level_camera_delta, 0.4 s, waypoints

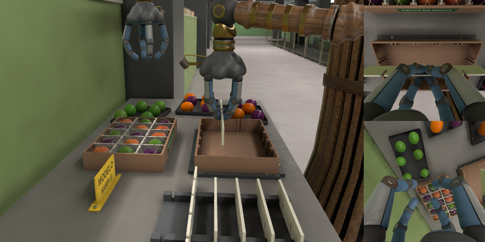R -127 116 1228, 0 100 0, 28 0 -96, 56, tips 0 -38 179, 38 0 179, 0 38 179, -38 0 179. L 114 257 947, 0 100 0, -64 0 77, 6, tips 0 13 178, 12 1 178, -1 -13 178, -13 -1 178. Camera 1195, 0 28 96, 100 0 0

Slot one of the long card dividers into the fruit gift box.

R500500500500500500500t500500500i500500501m500500501r500500501 L502514506500500500494t499486491i481496488m505520488r522508486
